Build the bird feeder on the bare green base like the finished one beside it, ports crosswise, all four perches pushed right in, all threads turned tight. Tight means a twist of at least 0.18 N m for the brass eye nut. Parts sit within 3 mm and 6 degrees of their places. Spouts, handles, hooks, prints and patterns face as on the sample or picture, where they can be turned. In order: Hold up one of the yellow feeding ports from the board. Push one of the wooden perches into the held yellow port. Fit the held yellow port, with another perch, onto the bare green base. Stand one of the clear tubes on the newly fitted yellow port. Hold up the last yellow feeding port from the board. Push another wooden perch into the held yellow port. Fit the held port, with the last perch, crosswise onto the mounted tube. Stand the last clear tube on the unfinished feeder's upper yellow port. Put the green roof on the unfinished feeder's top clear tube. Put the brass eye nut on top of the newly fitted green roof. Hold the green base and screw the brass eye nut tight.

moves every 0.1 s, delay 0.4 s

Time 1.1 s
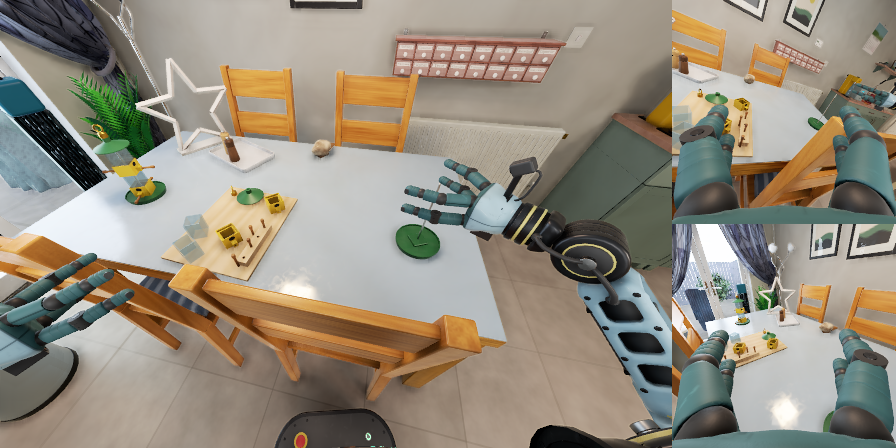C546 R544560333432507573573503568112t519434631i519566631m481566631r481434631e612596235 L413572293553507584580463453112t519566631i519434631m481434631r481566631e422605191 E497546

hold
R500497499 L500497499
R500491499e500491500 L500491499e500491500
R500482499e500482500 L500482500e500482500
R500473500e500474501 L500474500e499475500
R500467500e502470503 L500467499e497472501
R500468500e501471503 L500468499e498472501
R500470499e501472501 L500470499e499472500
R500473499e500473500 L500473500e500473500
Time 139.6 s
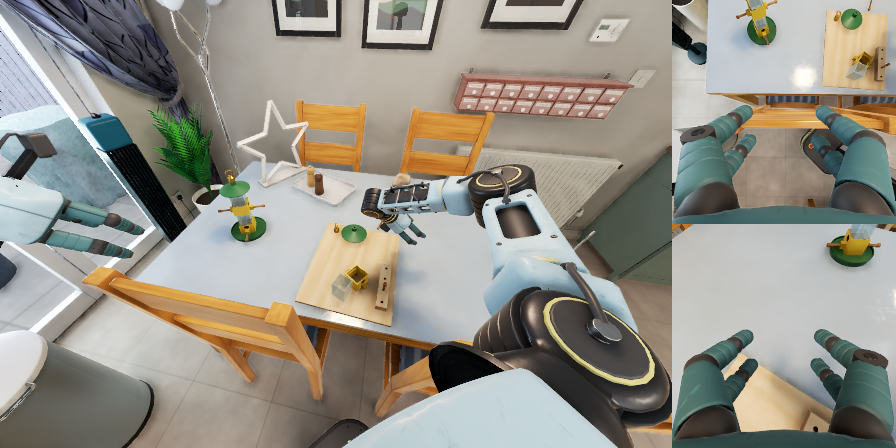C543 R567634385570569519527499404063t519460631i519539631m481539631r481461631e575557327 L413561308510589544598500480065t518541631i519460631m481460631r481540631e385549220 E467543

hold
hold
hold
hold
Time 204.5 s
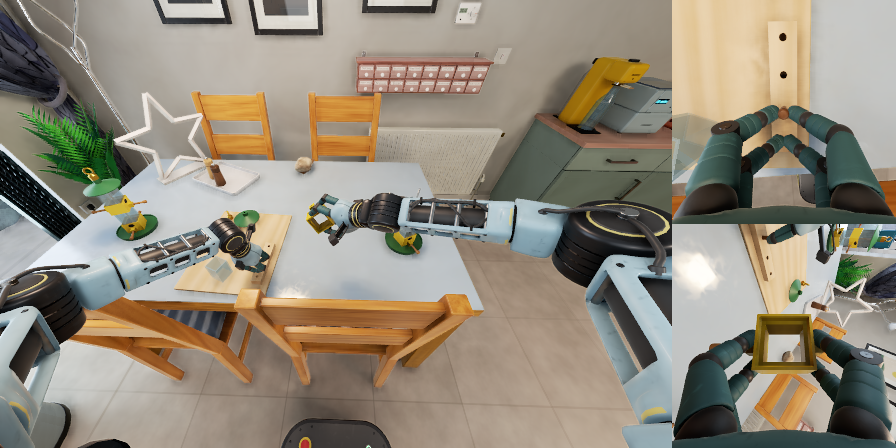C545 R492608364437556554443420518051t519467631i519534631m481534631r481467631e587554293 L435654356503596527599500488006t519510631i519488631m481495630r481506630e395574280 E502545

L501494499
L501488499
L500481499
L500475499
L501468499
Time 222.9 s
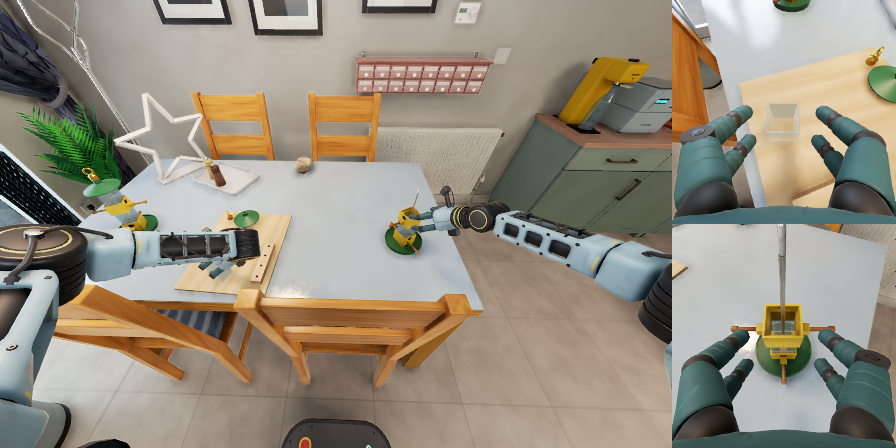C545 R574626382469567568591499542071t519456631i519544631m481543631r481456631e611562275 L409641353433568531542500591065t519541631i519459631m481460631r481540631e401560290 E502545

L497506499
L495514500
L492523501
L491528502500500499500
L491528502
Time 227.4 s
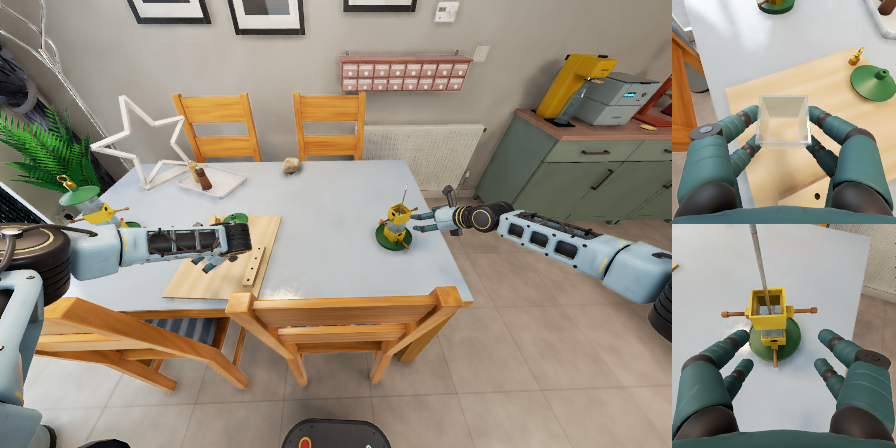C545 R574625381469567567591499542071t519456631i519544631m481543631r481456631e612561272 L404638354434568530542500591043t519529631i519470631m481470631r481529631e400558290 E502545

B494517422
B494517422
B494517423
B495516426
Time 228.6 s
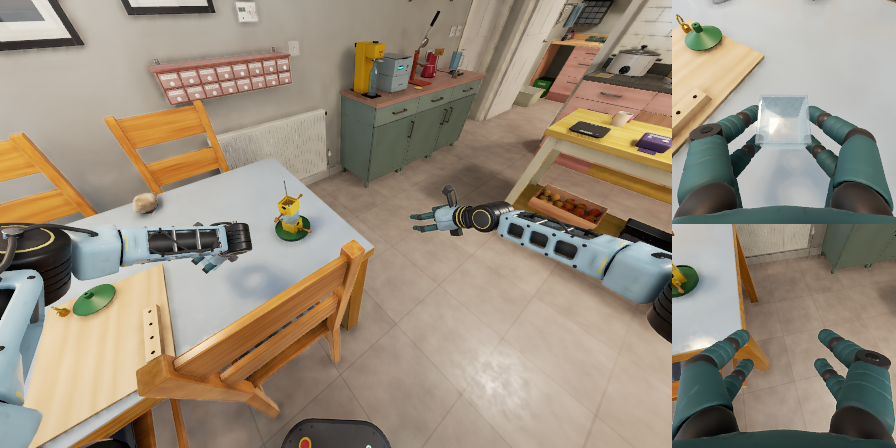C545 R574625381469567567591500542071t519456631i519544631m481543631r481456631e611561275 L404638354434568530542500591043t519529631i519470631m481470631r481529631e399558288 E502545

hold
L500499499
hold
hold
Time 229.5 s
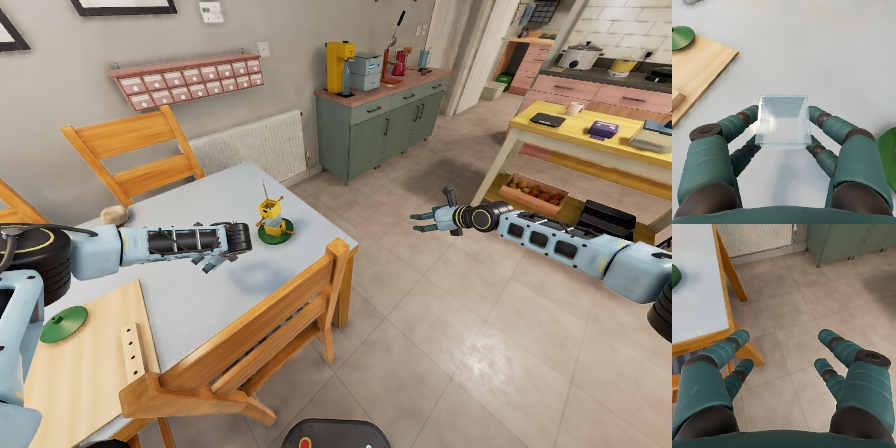C545 R575625381470567568591500542071t519456631i519544631m481543631r481456631e612561274 L405638355434568531542500591043t519529631i519470631m481470631r481529631e399558289 E502545

E627496
E618497
E593498
E558498
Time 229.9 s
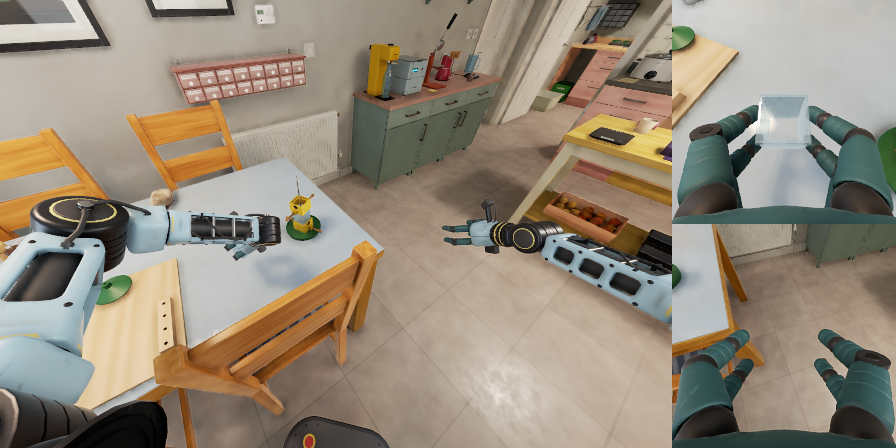C544 R620625348493567574600500509071t519456631i519544631m481543631r481456631e620562235 L451638379448568551570500572043t519529631i519470631m481470631r481529631e425558318 E521544

hold
hold
hold
hold
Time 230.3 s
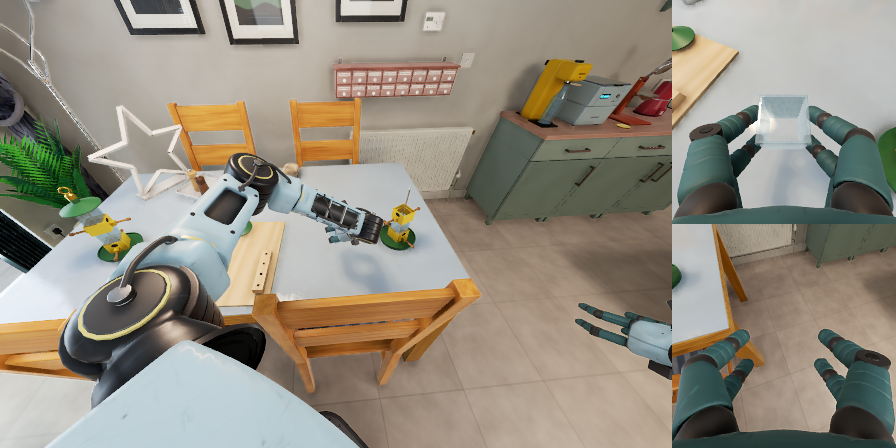C544 R658625289524567570595500469071t519456631i519544631m481543631r481456631e613562186 L516639386472568568593500538043t519529631i519470631m481470631r481529631e467559341 E545544

hold
hold
L499491499500499499500
L499481498500498498500
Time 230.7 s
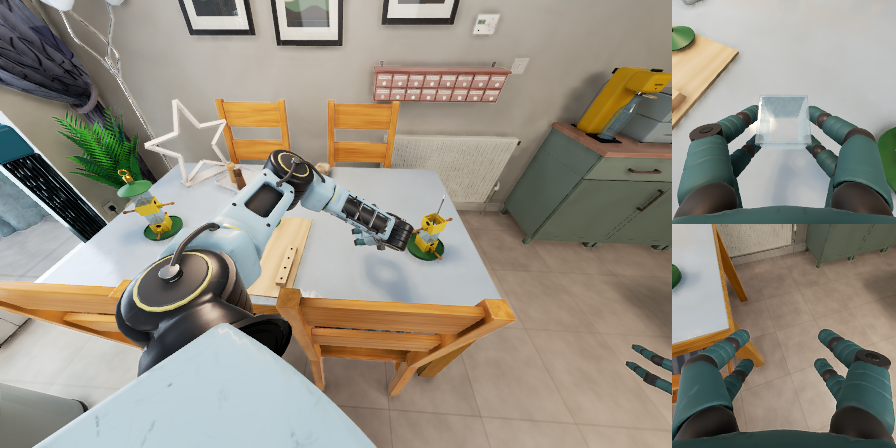C543 R662626279528567569593500463071t519456631i519544631m481543631r481456631e610562179 L526639385477568569595500532043t519529631i519470631m481470631r481529631e474559343 E549543

L499469496500494493500
L499462494500489488500
L500460492500483482500
L501462490500478478500
L501467490500475476500
L502472490500474475500
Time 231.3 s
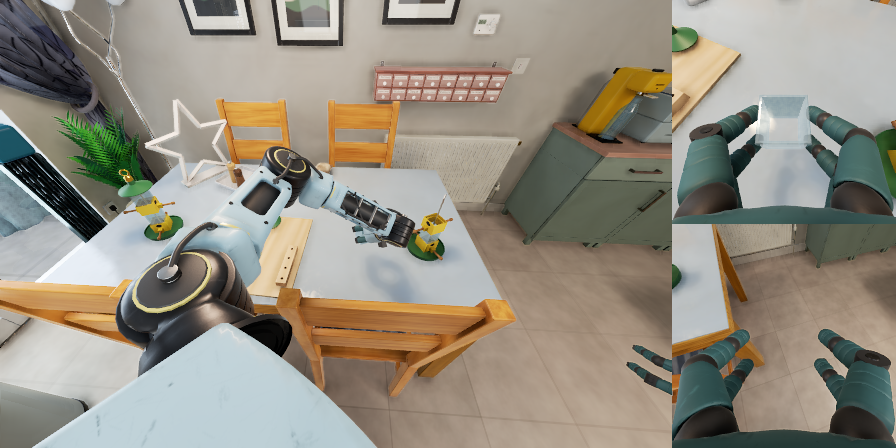C543 R662626279528567569593500463071t519456631i519544631m481543631r481456631e610562179 L526633384477569568594496535043t519529631i519470631m481470631r481529631e471555343 E549543

L503477490500473474500
L503480490500473475500
L504483490500472475500
L505484491499472475500
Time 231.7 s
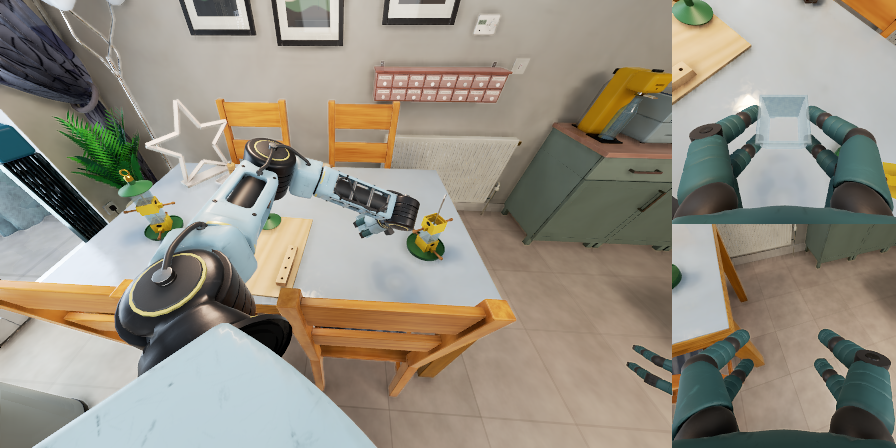C543 R662625279528567569593500463071t519456631i519544631m481543631r481456631e610562179 L527621381479575563579475556043t519529631i519470631m481470631r481529631e465553344 E549543

L506486491499472476500e497498500
L506486492498472476500e498497500
L507487492498471477500e498498500
L507488493498471477500e498500500
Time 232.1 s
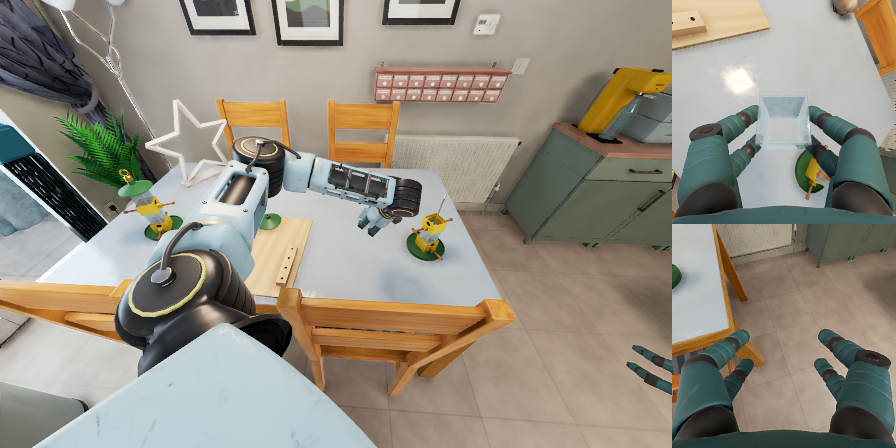C543 R662625279528567569593500463071t519456631i519544631m481543631r481456631e610562179 L528615378483580557548456576043t519529631i519470631m481470631r481529631e462552344 E549543

L508488494498471477500e500501500
L509489494497471477500e500501500
L510489495497471477500
L511490495496470477500
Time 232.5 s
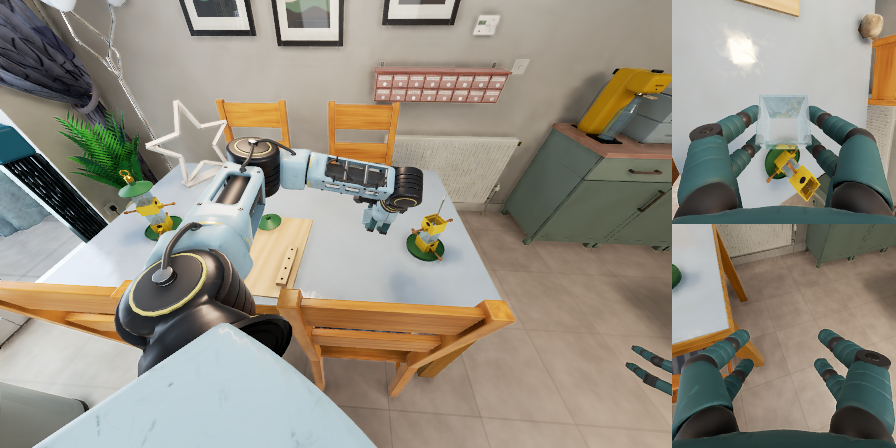C543 R662626279528567569593499463071t519456631i519544631m481543631r481456631e610562179 L531611375488585551508450586043t519529631i519470631m481470631r481529631e461552344 E549543

L511490496496470478500
L512490497495470478500
L513489498495470479500
L513490499495470479500
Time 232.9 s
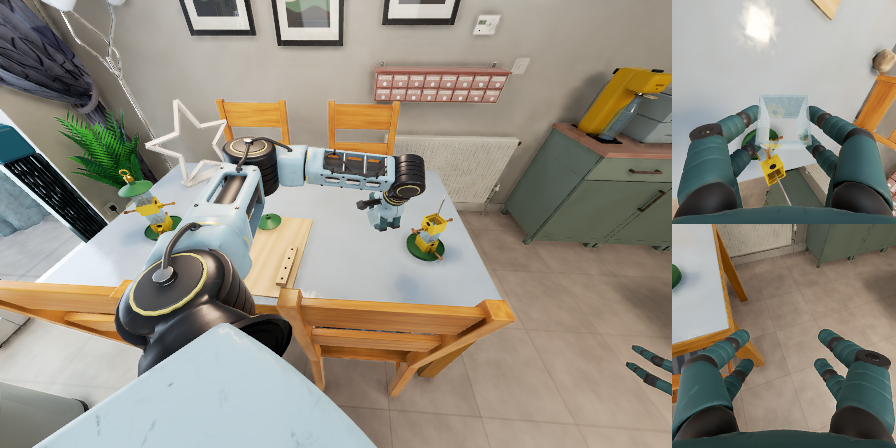C543 R662626279528567569593500463071t519456631i519544631m481543631r481456631e610562179 L534607373495589545467456583043t519529631i519470631m481470631r481529631e460552344 E549543

L514490499494470479500e503499501
L514490500494470479500e505498499
L515490501493470479500
L516490502493470480500
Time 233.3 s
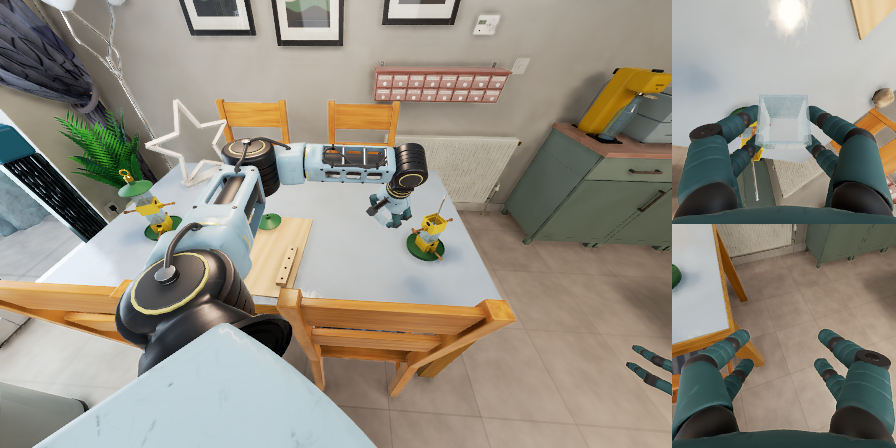C543 R662626279528567569593500463071t519456631i519544631m481543631r481456631e610562179 L538604372502592540432472568043t519529631i519470631m481470631r481529631e460553344 E549543

L516490502492470480500
L516491502492471480500
L515491503492473482500
L513492503493476484500
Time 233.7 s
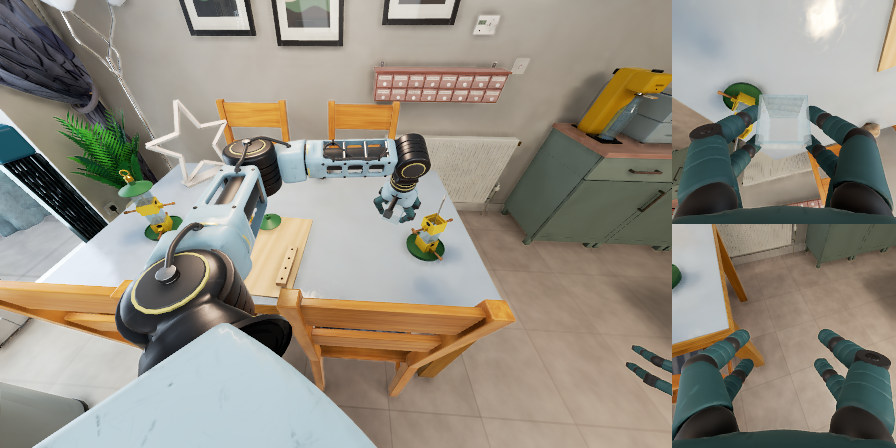C543 R662626279528567569593500463071t519456631i519544631m481543631r481456631e610562179 L544601373511593536409495541043t519529631i519470631m481470631r481529631e461552344 E549543

L511493503493480487500
L510494502494483489500
L507495502496489492500
hold
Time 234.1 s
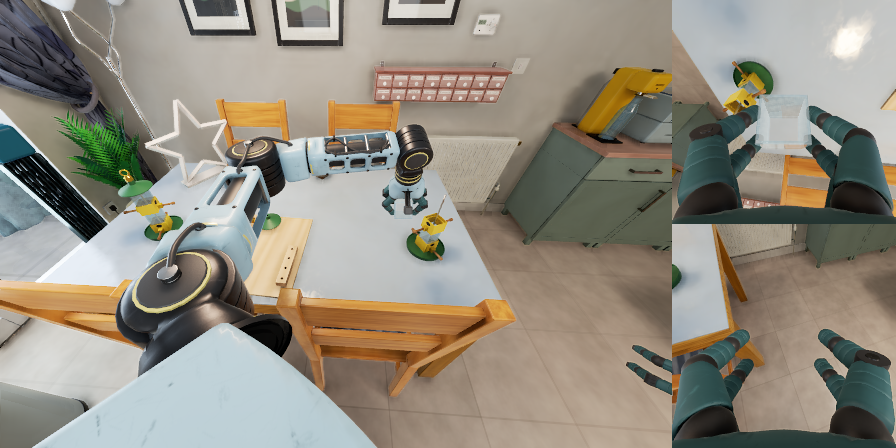C543 R662626279528567569593500463071t519456631i519544631m481543631r481456631e610562179 L550598374521593532402520506043t519529631i519470631m481470631r481529631e463553344 E549543

L500498500500498498500
hold
hold
hold
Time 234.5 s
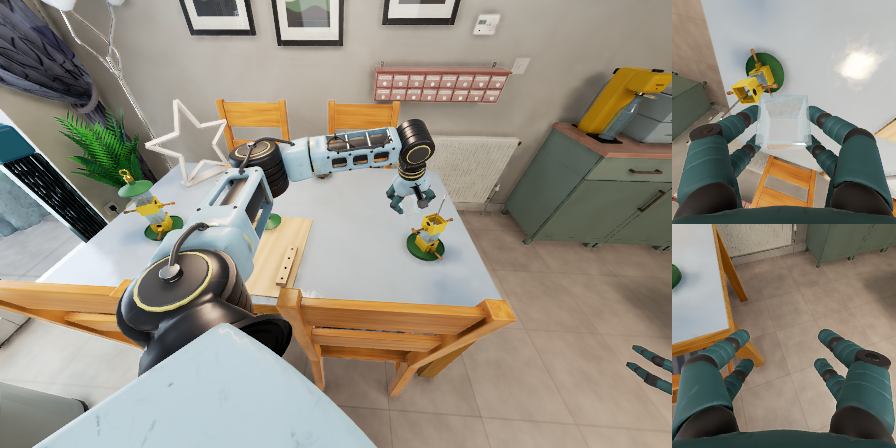C543 R662626279528567569593500463071t519456631i519544631m481543631r481456631e610562179 L553597375525592530405529490043t519529631i519470631m481470631r481529631e464554344 E549543

L502498500498495497500
L506496501496490494500
L509495502495486491500
L510495503494484489500
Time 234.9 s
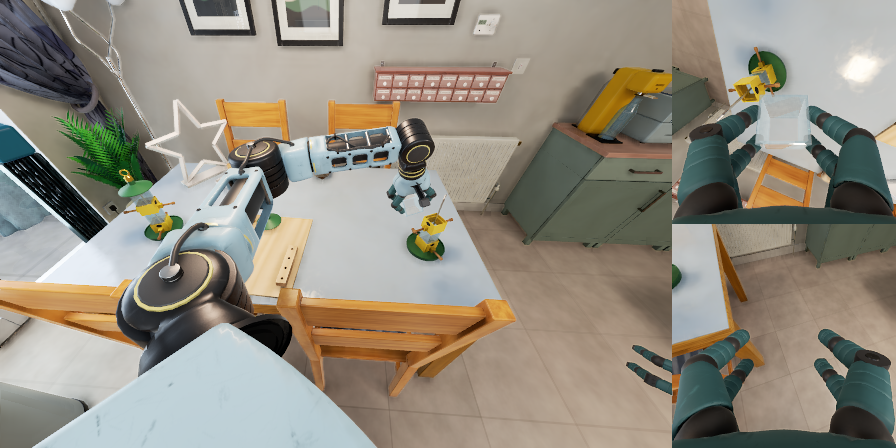C543 R662626279528567569593500463071t519456631i519544631m481543631r481456631e610562179 L553597375525592531405530490043t519529631i519470631m481470631r481529631e463554344 E549543

L513493505492481487500
L515492506490477485500e508499500
L518491508489474483500
L519490509488472482500
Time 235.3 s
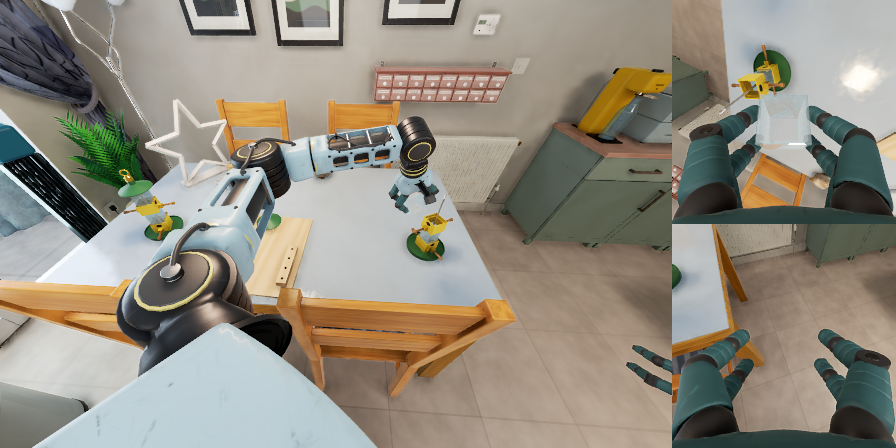C543 R662626279528567569593500463071t519456631i519544631m481543631r481456631e610562179 L556595376530591529411538473043t519529631i519470631m481470631r481529631e465554344 E549543

L519490509487472482500
L519491510487473482500
L518491510487475482500
L518492510487476483500
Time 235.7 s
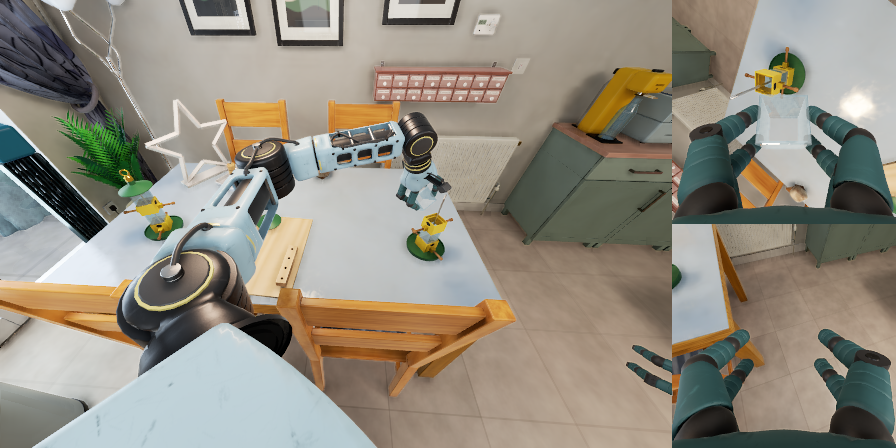C543 R662626279528567569593499463071t519456631i519544631m481543631r481456631e610562179 L561593378537589528428546448043t519529631i519470631m481470631r481529631e467554344 E549543

L517492510487477484500
L517493510487478485500
L517493510488479485500
L515494510488480486500
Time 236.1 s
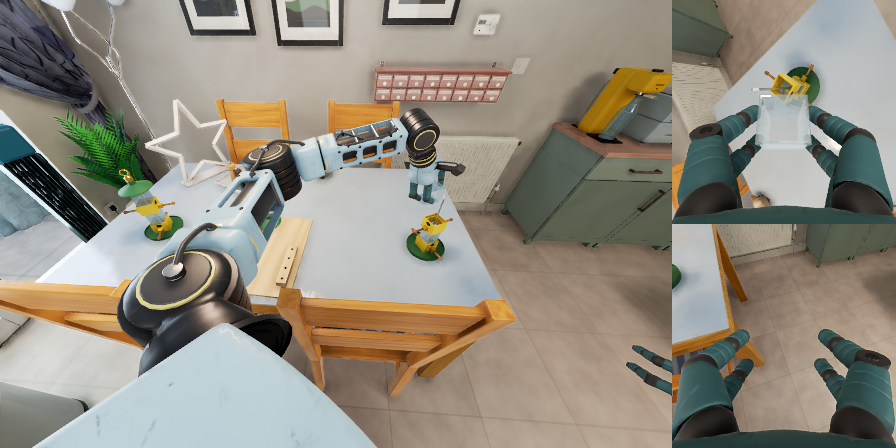C543 R662626279528567569593500463071t519456631i519544631m481543631r481456631e610562179 L568590382546585527457547423043t519529631i519470631m481470631r481529631e470555343 E549543

L515494510488481486500
L514495510488482487500
L513496509489483487500
L513497509489484487500e510501498
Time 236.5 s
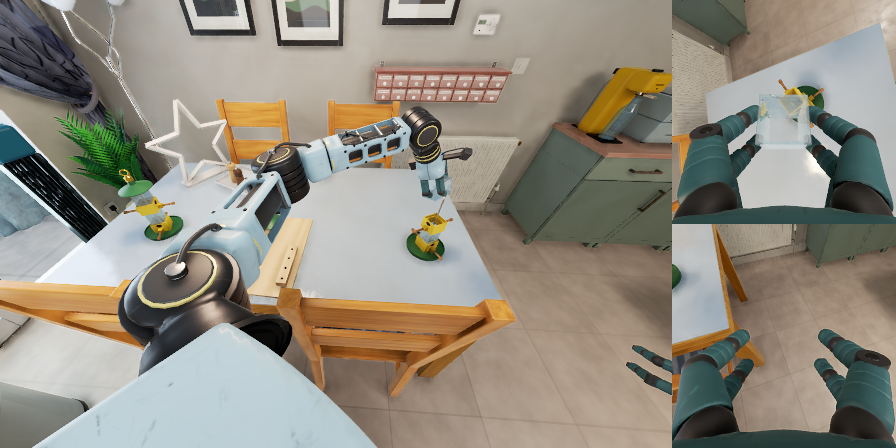C543 R662626279528567569593500463071t519456631i519544631m481543631r481456631e610562179 L574588385553581527485540410043t519529631i519470631m481470631r481529631e474557343 E549543

L512498509489485488500
L512498509489486488500
L511499508490486489500
L511501508490487489500
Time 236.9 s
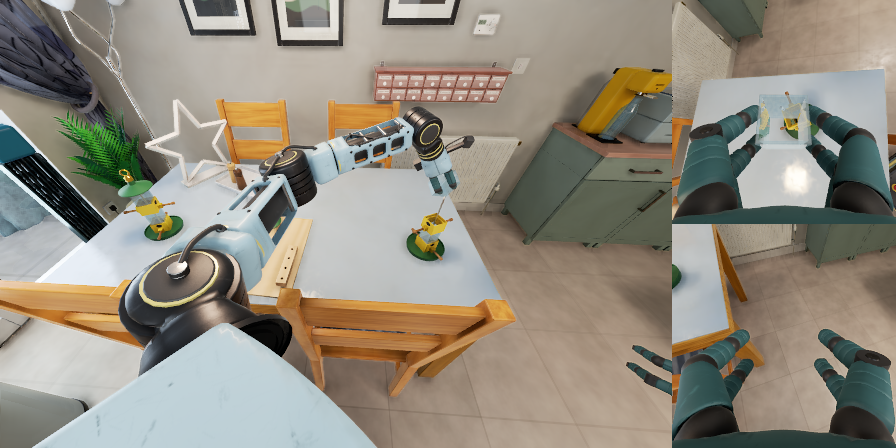C543 R662626279528567569593500463071t519456631i519544631m481543631r481456631e610562179 L579587389559576527508527404043t519529631i519470631m481470631r481529631e477558342 E549543

L510505507490488490500
L509509507491489491500
L506517505493491493500
L504526503496494495500
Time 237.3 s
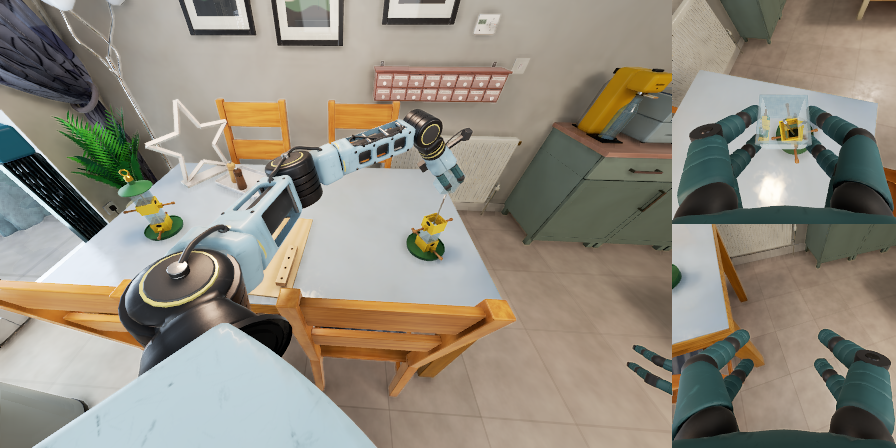C543 R662625279528567569593500463071t519456631i519544631m481543631r481456631e610562179 L583587392564572528526513404043t519529631i519470631m481470631r481529631e480558342 E549543

L501538502
L500548500
L499554499
L498554499
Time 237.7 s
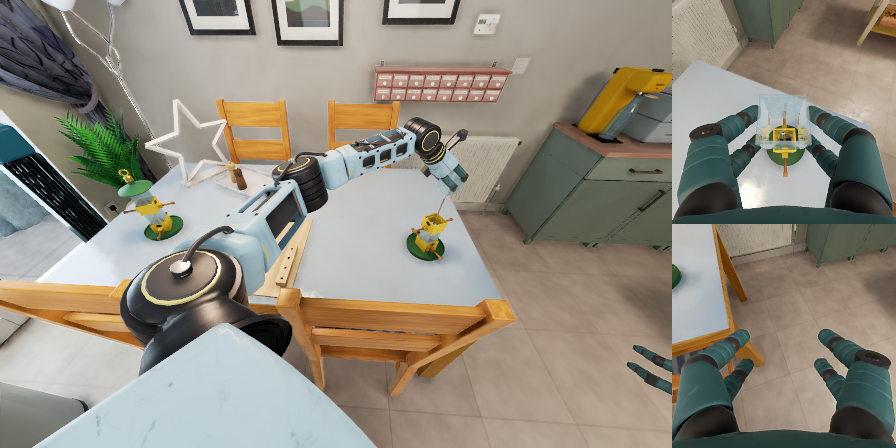C543 R662625279528567569593500463071t519456631i519544631m481543631r481456631e610562179 L586591394567569528537502407043t519529631i519470631m481470631r481529631e482561341 E549543

L498546498
L498535499
L499521498
hold
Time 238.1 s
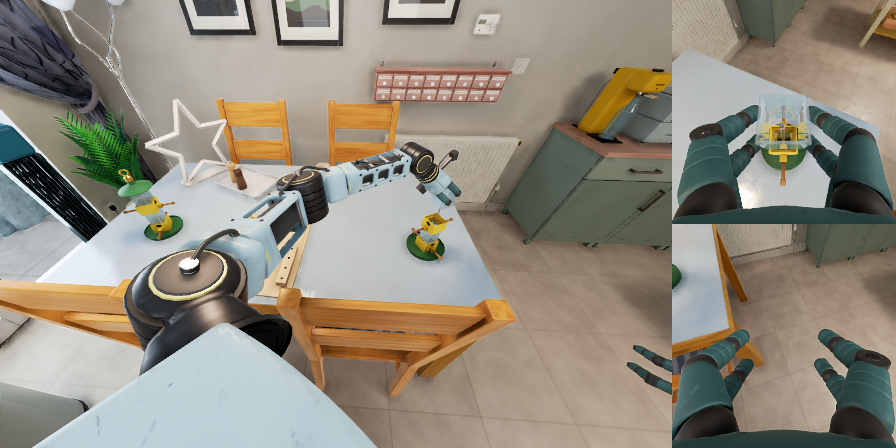C544 R662625279528567569593500463071t519456631i519544631m481543631r481456631e610562179 L587608394567568528538501407043t519529631i519470631m481470631r481529631e483568339 E549543

hold
hold
hold
L498502500
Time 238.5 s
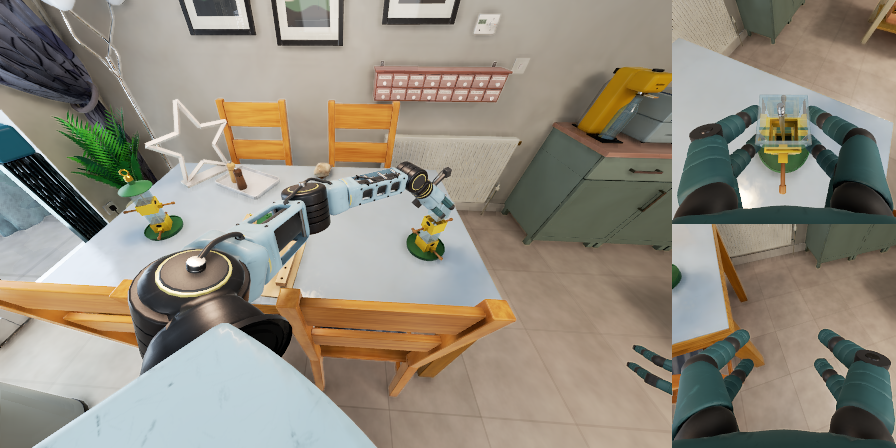C544 R662625279528567569593500463071t519456631i519544631m481543631r481456631e610562179 L587617394567568528538501407043t519529631i519470631m481470631r481529631e484572338 E549543

L498505501
L498509501e507500498
L499510500
L499510499
L499510498
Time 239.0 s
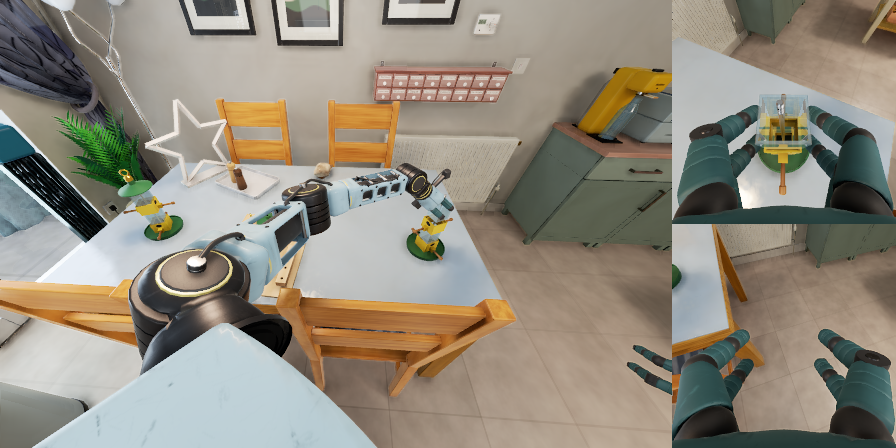C543 R662625279528567569593500463071t519456631i519544631m481543631r481456631e610562179 L587618395567568529538501407043t519529631i519470631m481470631r481529631e485573338 E549543

L498507498
hold
hold
hold
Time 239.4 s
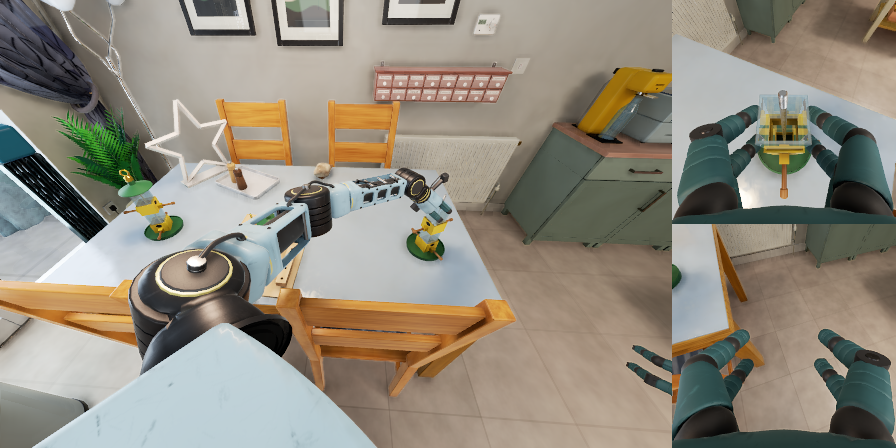C543 R662626279528567569593500463071t519456631i519544631m481543631r481456631e610562179 L587622395567568529538501407043t519529631i519470631m481470631r481529631e486573337 E549543

hold
L499500499499500500500t500492499i500515496m500515496r500486497
Lt500497500i500505499m500505499r500495499
Lt500501500i500499500m500499500r500501500
Lt500503500i500497500m500497500r500503500
Lt500505500i500495500m500495500r500505500
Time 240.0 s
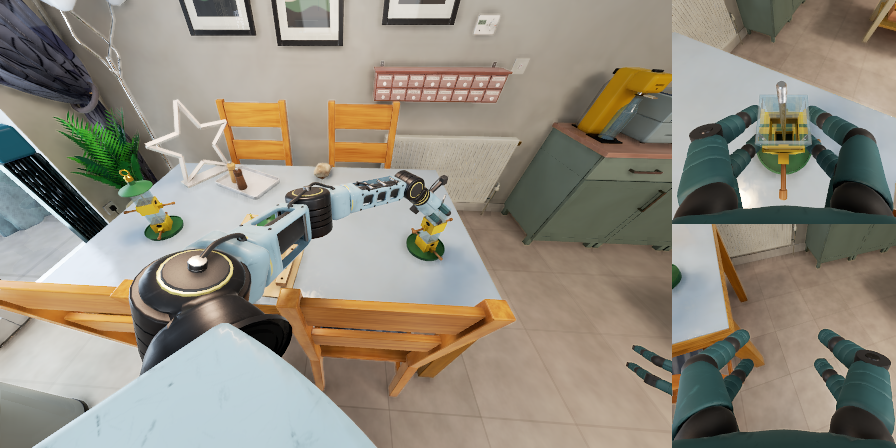C543 R662626279528567569593500463071t519456631i519544631m481543631r481456631e610562179 L586623395567568529538501408043t519529631i519470631m481470631r481529631e486574337 E549543

Lt500509500i500491500m500491500r500510500
Lt500507500i500493500m500493500r500508500
Li500496500m500496500r500505500
Lr500501500
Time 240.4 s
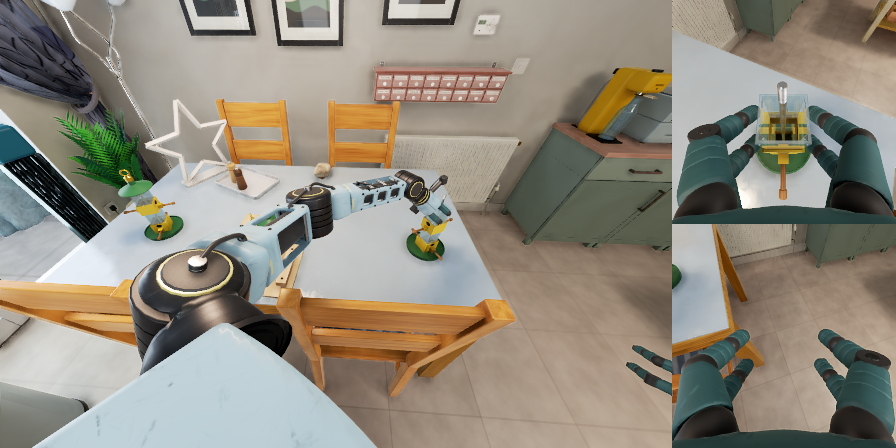C543 R662626279528567569593500463071t519456631i519544631m481543631r481456631e610562179 L587623395567568528538500407048t519531631i519467631m481468631r481532631e486574337 E549543

hold
L498498499
L495495498
L491491496
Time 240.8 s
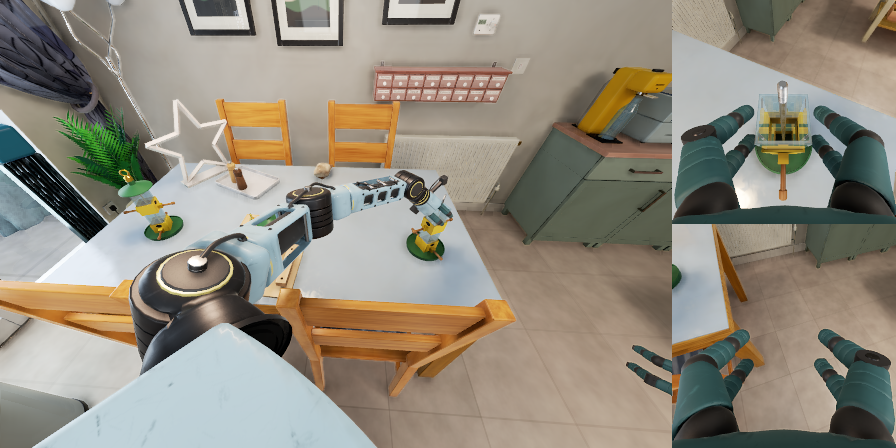C543 R662626279528567569593500463071t519456631i519544631m481543631r481456631e610562179 L587623395567569528538500407062t519539631i519461631m481461631r481539631e486574337 E549543

L484485493
L479480490
L476476489
L475476489
L478479490
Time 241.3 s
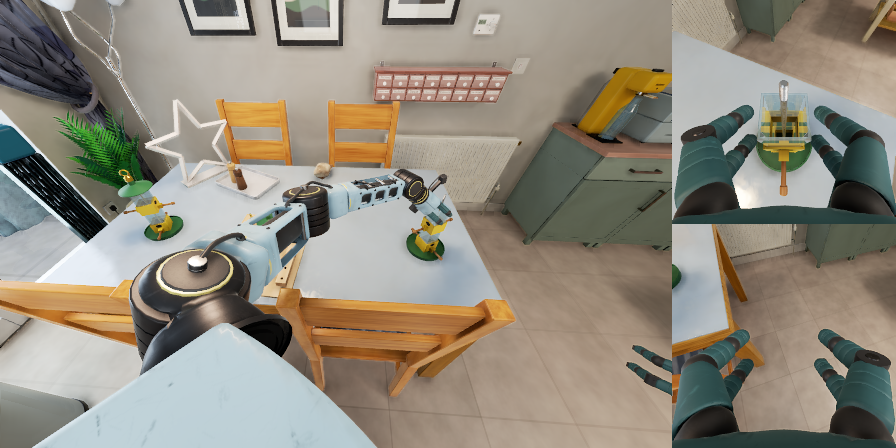C543 R662626279528567569593500463071t519456631i519544631m481543631r481456631e610562179 L584620394567569528538501408062t519539631i519461631m481461631r481539631e482573338 E549543

L483483492
hold
L495494497
hold
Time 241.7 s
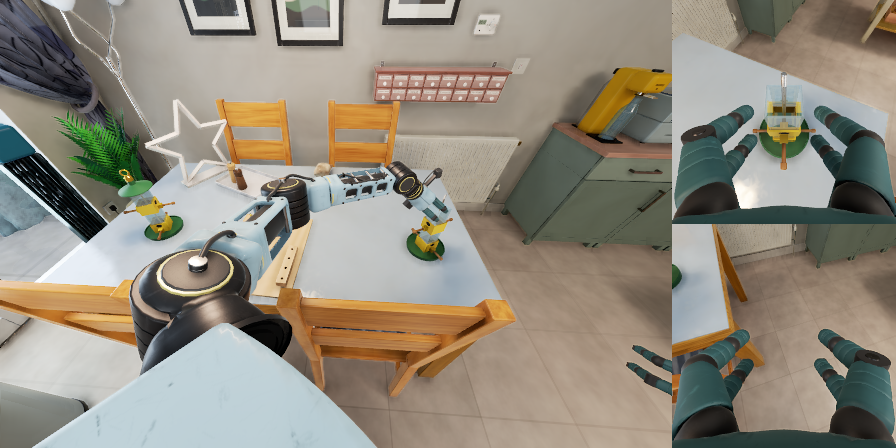C543 R662626279528567569593500463071t519456631i519544631m481543631r481456631e610562179 L577614391567568528538501408062t519539631i519461631m481461631r481539631e471571341 E549543

hold
hold
L492502502501499499500t500494500i500506500m500506500r500494500
L483504505501497498500t500488500i500512500m500512500r500488500
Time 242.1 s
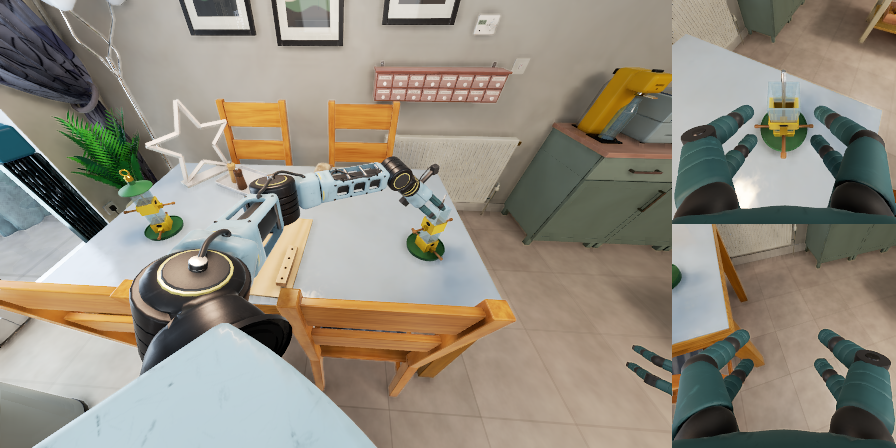C543 R662626279528567569593500463071t519456631i519544631m481543631r481456631e610562179 L575611390567568528538501408062t519539631i519461631m481461631r481539631e468570342 E549543

L471507512501493495500t500488500i500512500m500512500r500488500
L462507517502489491500t500497500i500505500m500505500r500495500
L453507522502484487500t500493499i500511498m500511498r500489498
L449506525502480484500t500497499i500504499m500504499r500496499e456500494
L447504527502478482500t500492499i500511498m500511498r500489498
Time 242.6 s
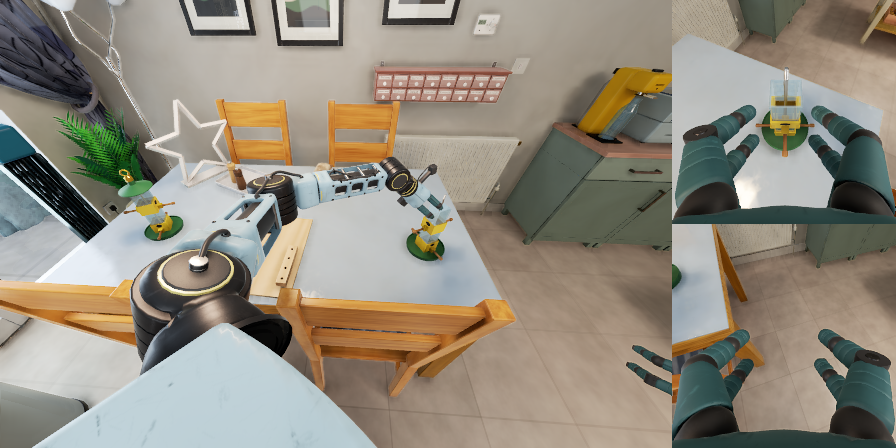C543 R662626279528567569593500463071t519456631i519544631m481543631r481456631e610562179 L572612391568567530540501408047t519531631i519468631m481468631r481532631e464570342 E549543

L447504527501477481500t500501501i500498501m500498501r500502501
L448503527500477481500
L448503527498476481500e472519484
L449502528497476480500e476528480
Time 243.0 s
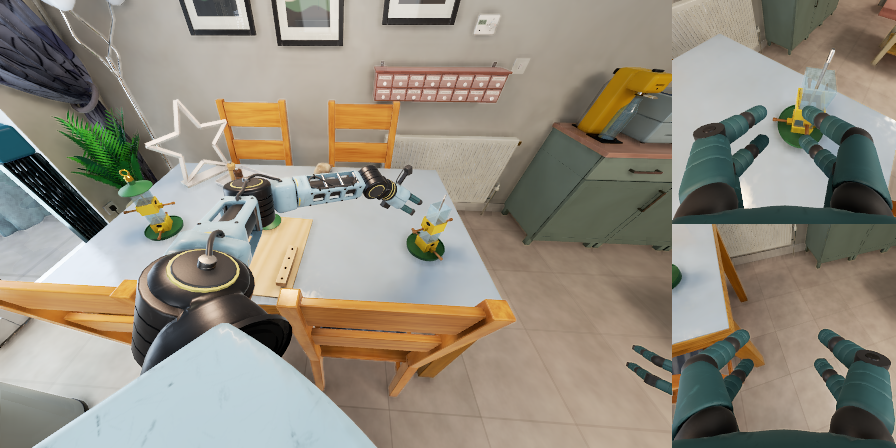C543 R662625279528567569593500463071t519456631i519544631m481543631r481456631e610562179 L557614399569557544556496417032t519525630i519476630m481476630r481524630e450570340 E549543

L448502528496476480500e481536476
L447502529496476480500e486542473
L444503530494475481500e492546470
L443504530493475481500e499547469
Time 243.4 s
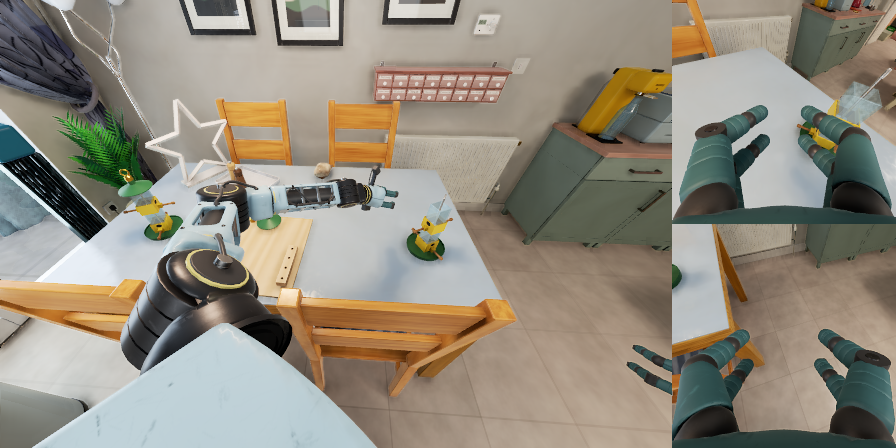C543 R662625279528567569593500463071t519456631i519544631m481543631r481456631e610562179 L541615409566543562573481434035t519526631i519475631m481475631r481525631e439575335 E549543

L442505530491475482500e506545470
L441506529489475483500e512541473
L441507528488476484500e518536477
L442508527486476485500e523530483
